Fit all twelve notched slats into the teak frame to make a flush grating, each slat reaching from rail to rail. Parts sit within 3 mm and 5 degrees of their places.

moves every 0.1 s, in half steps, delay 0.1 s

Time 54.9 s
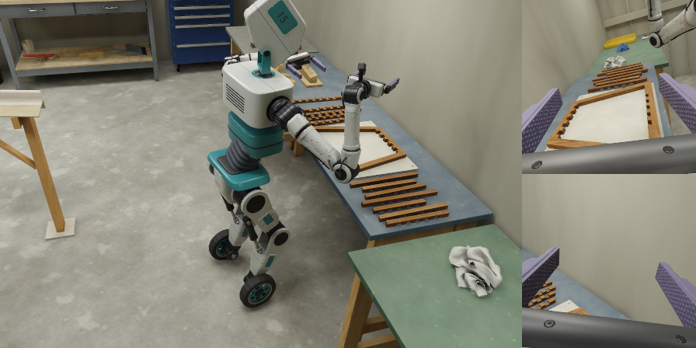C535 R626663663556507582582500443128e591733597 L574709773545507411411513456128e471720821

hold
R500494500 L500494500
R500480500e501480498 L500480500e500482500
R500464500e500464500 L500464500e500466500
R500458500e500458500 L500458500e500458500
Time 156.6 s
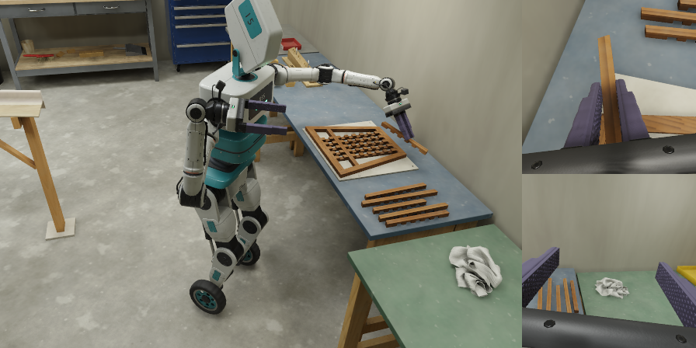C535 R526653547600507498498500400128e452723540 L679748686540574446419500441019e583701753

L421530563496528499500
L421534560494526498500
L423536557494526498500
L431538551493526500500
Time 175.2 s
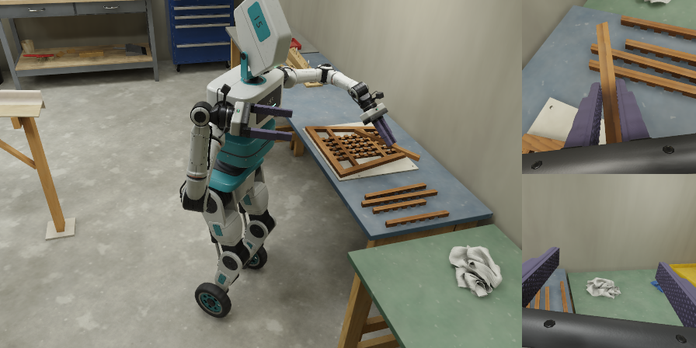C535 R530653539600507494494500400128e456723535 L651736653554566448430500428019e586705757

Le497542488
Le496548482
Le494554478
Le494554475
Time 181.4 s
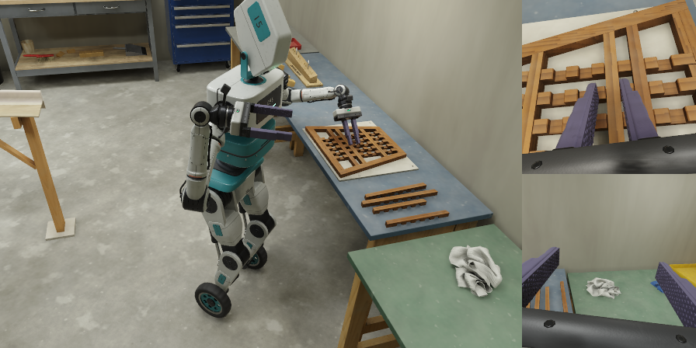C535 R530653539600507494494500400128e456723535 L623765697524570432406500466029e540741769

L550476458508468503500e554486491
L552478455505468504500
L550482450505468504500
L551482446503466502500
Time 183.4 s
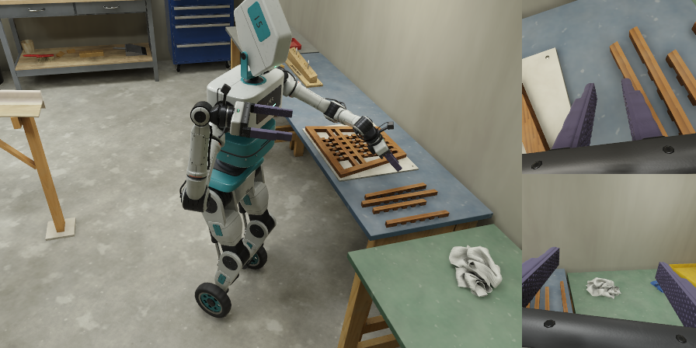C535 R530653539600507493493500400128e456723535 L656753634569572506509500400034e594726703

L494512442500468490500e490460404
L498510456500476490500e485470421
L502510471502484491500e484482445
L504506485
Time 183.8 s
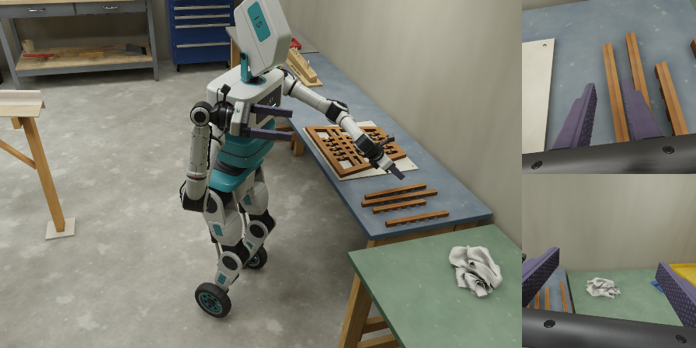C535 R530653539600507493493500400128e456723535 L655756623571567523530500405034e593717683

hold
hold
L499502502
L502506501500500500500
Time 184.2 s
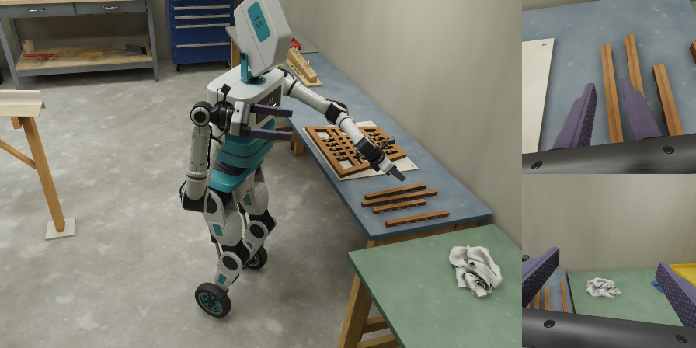C535 R530653539600507494494500400128e456723535 L656756622571566524532500405034e591716679

L518524506e503494502
L530546510e506488505
L529554512e506490499
L517552508500500500500e502494494
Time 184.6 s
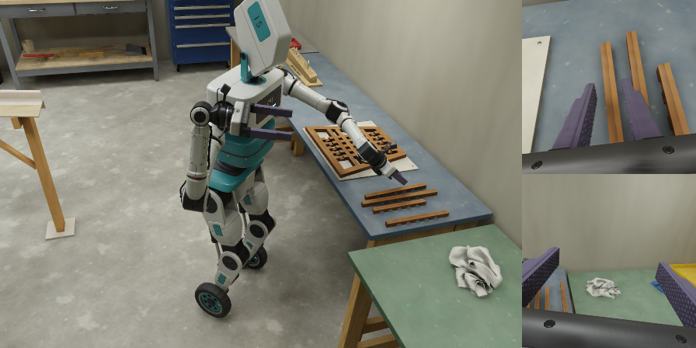C535 R530653539600507494494500400128e456723535 L660763624571566524532500405034e592715680

L506542502e499496494
L500534500e499496494
L500524500e500494493
L500514500e501496496
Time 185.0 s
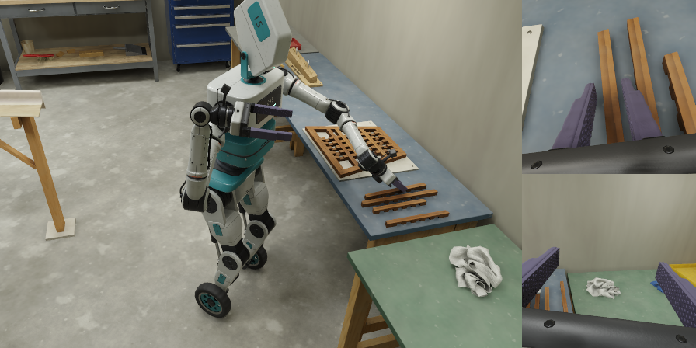C535 R530653539600507494494500400128e456723535 L662772624572565525532500405034e592714678

hold
hold
L502500501499500502466
hold
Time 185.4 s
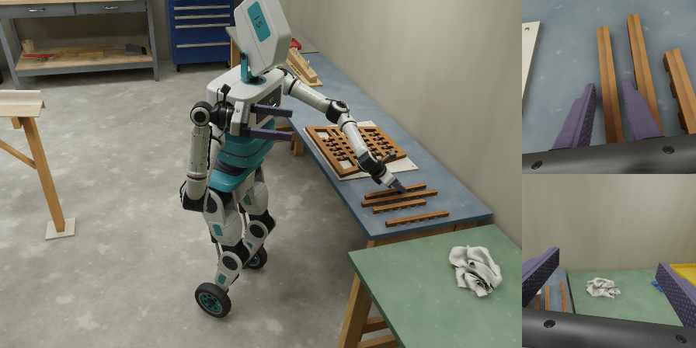C535 R530653539600507494494500400128e456723535 L662773624571566524532500405034e592713678

L500500500
hold
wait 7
L501498498
hold
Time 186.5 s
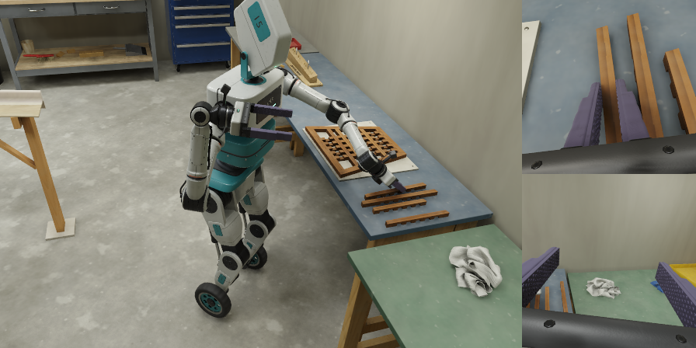C535 R530653539600507494494500400128e456723535 L662773624571566524532500405019e592713678

hold
hold
L500482500e506484502
L499462502e512468507
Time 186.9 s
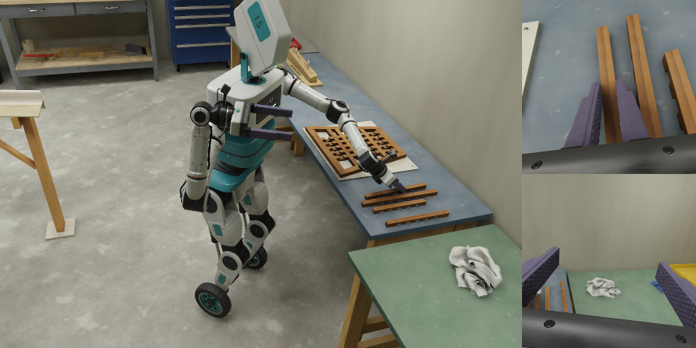C535 R530653539600507494494500400128e456723535 L662773624571566524532500405019e592713678

L501450511500508503500e525462537
L507446520500518507500
L515452539498526509500
L518460552498532509500
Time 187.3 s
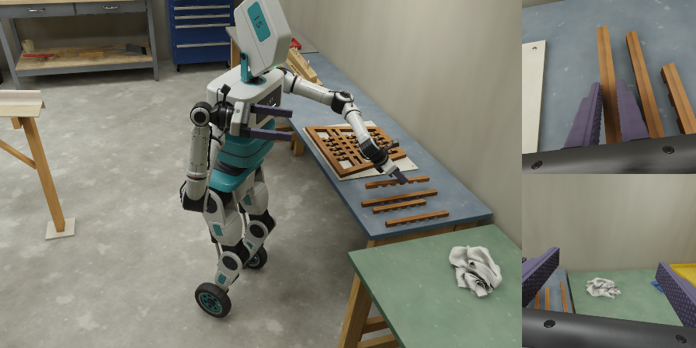C535 R530653539600507494494500400128e456723535 L663762627571568517523500403019e597706686

L517470561500534507500
L513474563501534506500
L507478563499536504500
L503480562500536503500
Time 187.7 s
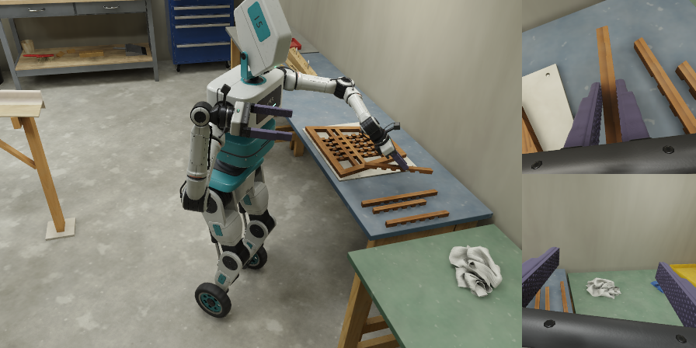C535 R530653539600507494494500400128e456723535 L666755641570572497496500400019e602700712

L498484562500534503500
L497486560500534503500
L492488560502536501500
L488492561502536501500
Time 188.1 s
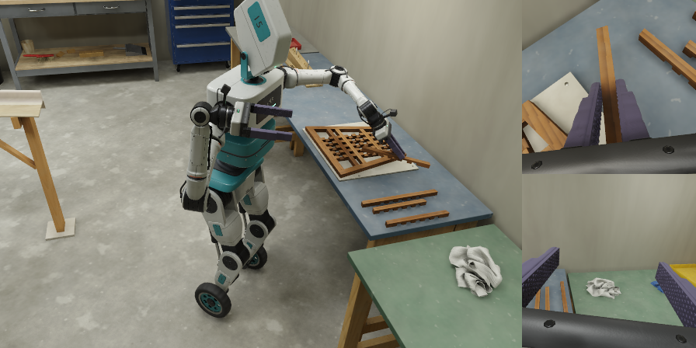C535 R530653539600507494494500400128e456723535 L665751655565573479469500405019e598697737

L484496561502534501500
L481502558500534500500
L481508554500534500500
L484512551498532499500
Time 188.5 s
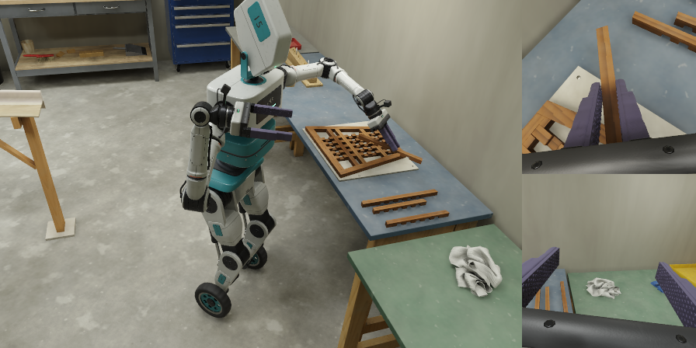C535 R530653539600507494494500400128e456723535 L661751668557573462445500417019e587695757

L488514541498524499500
L493516530500516497500
L497510513
L500504503500502500500
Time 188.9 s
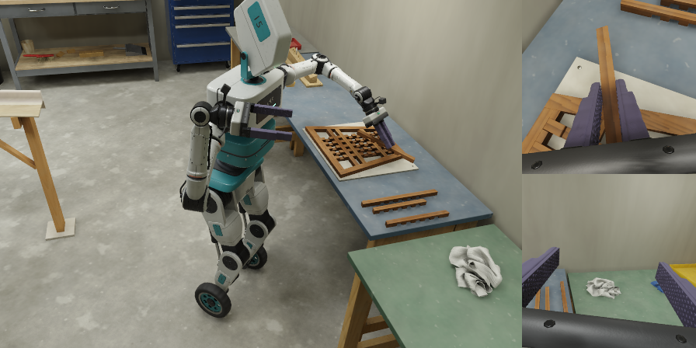C535 R530653539600507494494500400128e456723535 L659754676552571453432501427019e579695766

hold
L500500500
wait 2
Re500502500 Le497516500
hold
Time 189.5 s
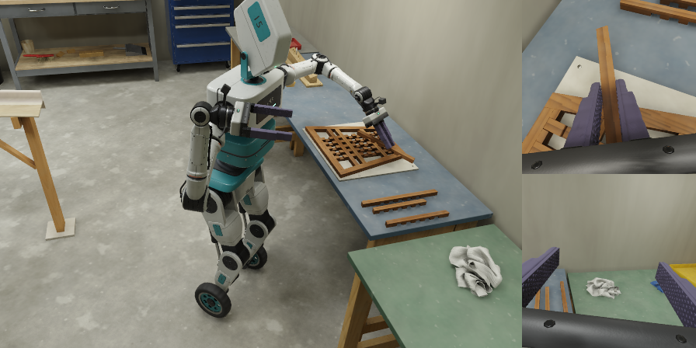C535 R530653539600507494494500400128e456723535 L659754676551571452431500427019e579695767

Le498520499
Le496528499
hold
Le496522499
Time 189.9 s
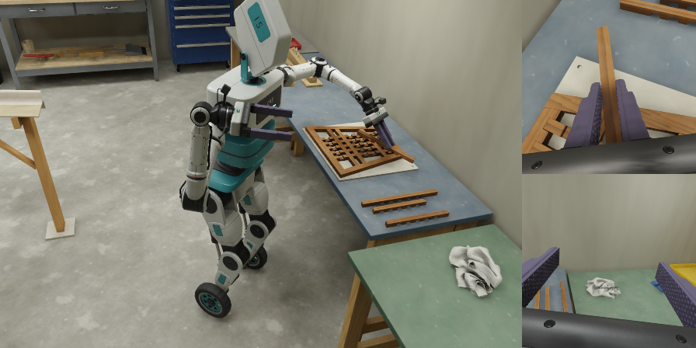C535 R530653539600507494494501400128e456723535 L659754676551572452431500427019e578700767

Le496530499
Le497528498
Le495530496
Le498530493
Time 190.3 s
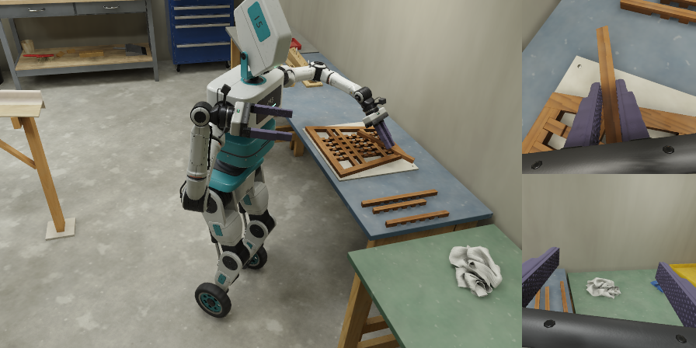C535 R530653539600507494494500400128e456723535 L659754676551571452431500427019e577705767

L500500500e495534494
Le494542491
Le493548487
Le493550482
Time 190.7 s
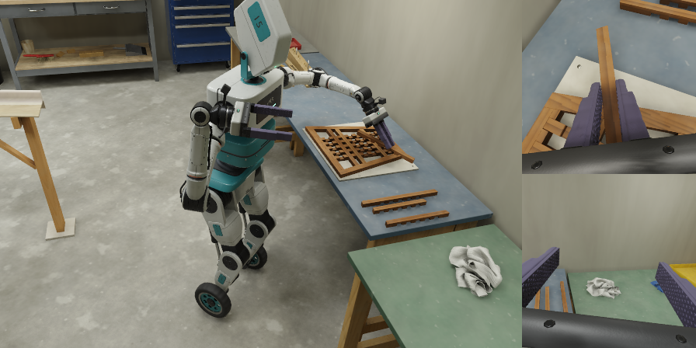C535 R530653539600507494494500400128e456723535 L659754676551572452431500427019e576713765

Le491554478
Le492560471
Le490564464
Le490564457
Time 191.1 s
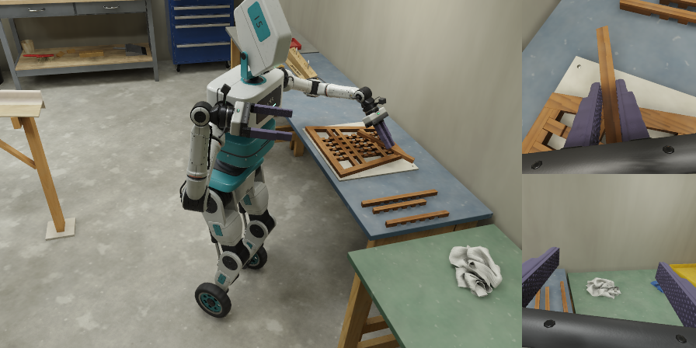C535 R530653539600507494494500400128e456723535 L659754676551571452431500427019e574726760

Le491562453
Le494544462
hold
hold
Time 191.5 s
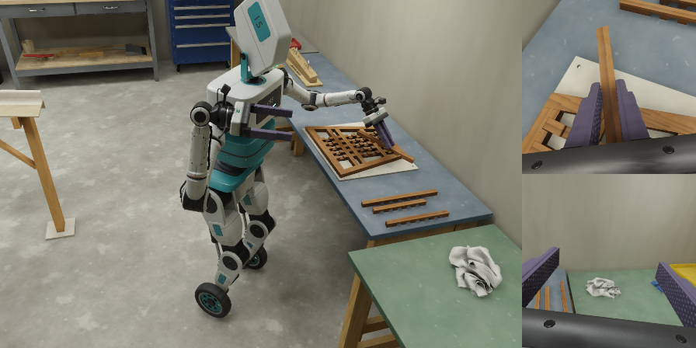C535 R530653539600507494494500400128e456723535 L659754676551571452431500427019e572738751

hold
L482502517500510500500
L463506535498522499500
L445506551498530499500e447494555
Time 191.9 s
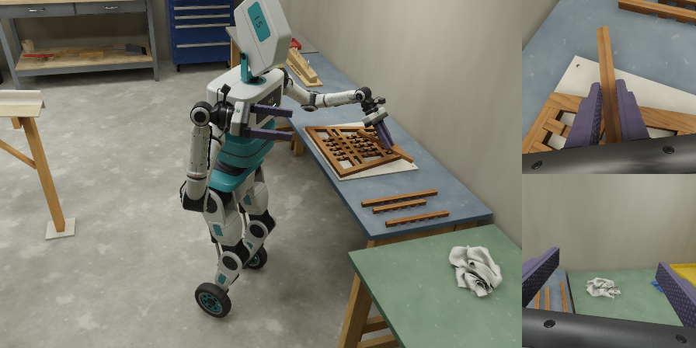C535 R530653539600507494494500400128e456723535 L657755677550572451429501429019e570738753

L435504561498534499500e440496552
L431504568497536500500e438498545
L427506570497536500500e440502535
L431514563497536500500e450506522
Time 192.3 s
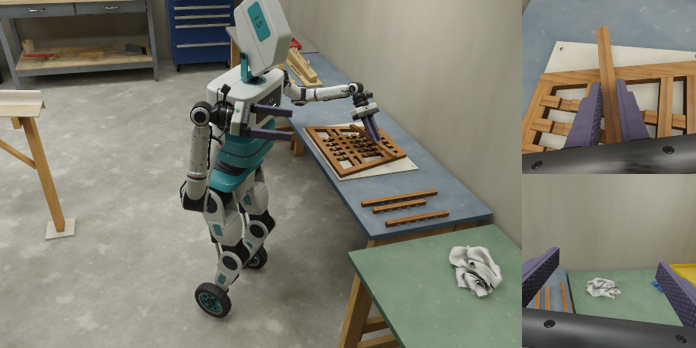C535 R530653539600507494494500400128e456723535 L644756691537570439414500449019e557737765

L443522552497536500500
L467530530500526500500
L487534510500512500500
L496522502
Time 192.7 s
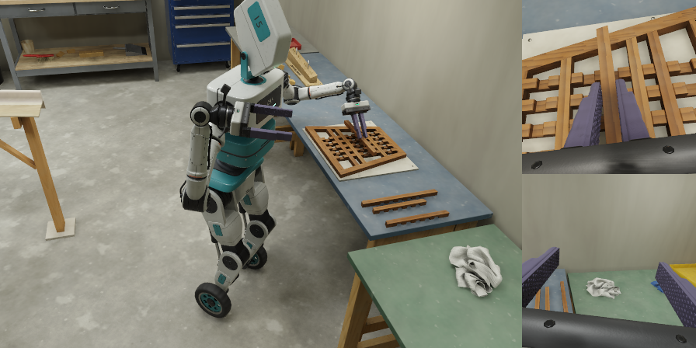C535 R530653539600507494494500400128e456723535 L632760702522568430404501471019e549738768

hold
hold
hold
L500508500
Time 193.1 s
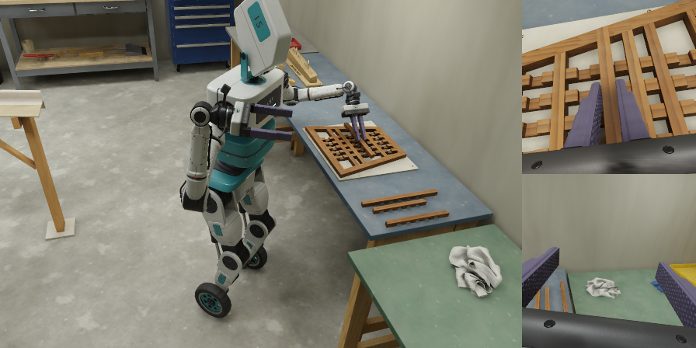C535 R530653539600507494494500400128e456723535 L631763702520568430404500473019e548739767

L500514500
L497516500
L498514499
L501510496
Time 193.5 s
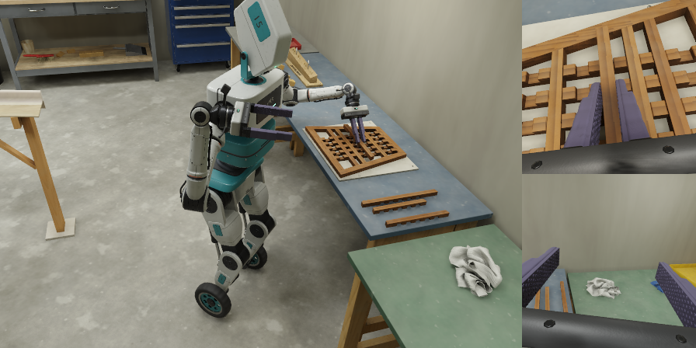C535 R530653539600507494494500400128e456723535 L631766702520568430404500472019e547740767

L503504492
L502504494497500500500
L501506498496500499500
L500508500
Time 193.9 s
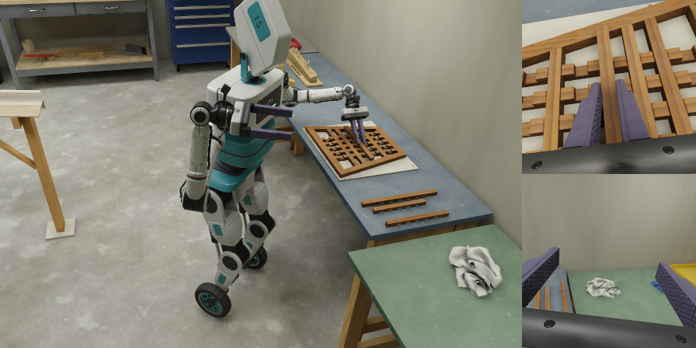C535 R530653539600507494494500400128e456723535 L631767701520567429404500473019e547741766

L499508502498500499500
hold
hold
hold
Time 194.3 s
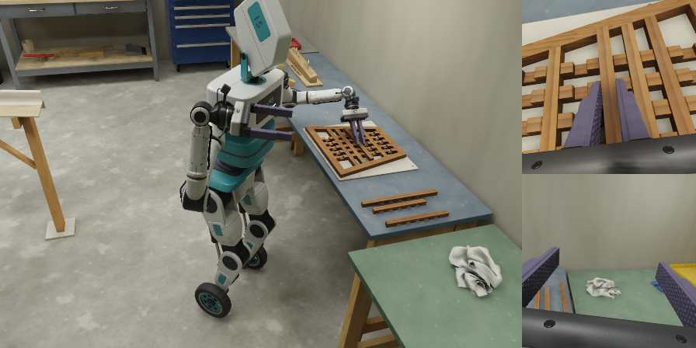C535 R530653539600507494494500400128e456723535 L631768701521566428404500473019e546742766

L500506500
L500510500
L499510502
L500510503
L502508501
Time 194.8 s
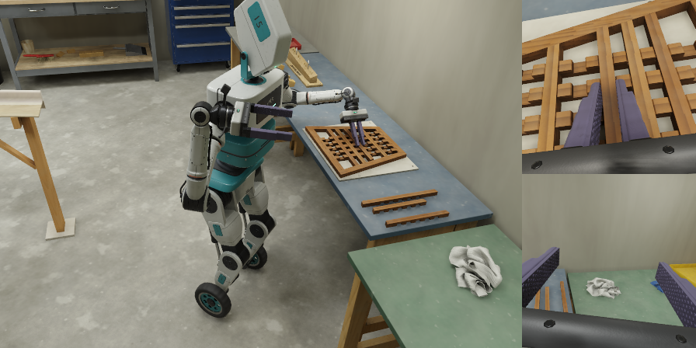C535 R530653539600507494494500400128e456723535 L631770701521566428404500473019e546742766

L500504500502500501510
hold
hold
hold
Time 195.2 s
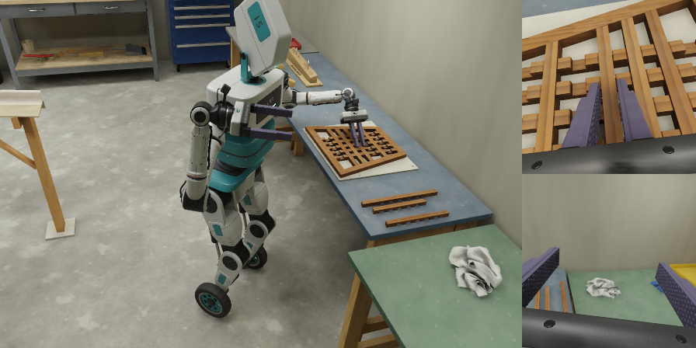C535 R530653539600507494494500400128e456723535 L631771701520567428404500473029e546742766

L500498500
L500482500
L502464497498498499500
L511446483496488499500
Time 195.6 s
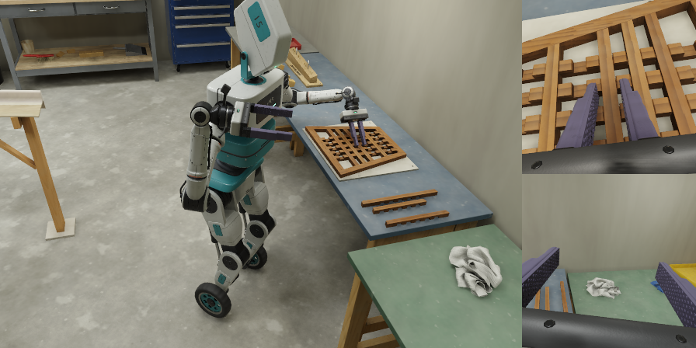C535 R530653539600507494494500400128e456723535 L631768701521566428404500472029e546742766

L519434469493476500505
L526430462492468497500e505504494
L530430460492466497500e512506491
L534434463492466497500e519502492
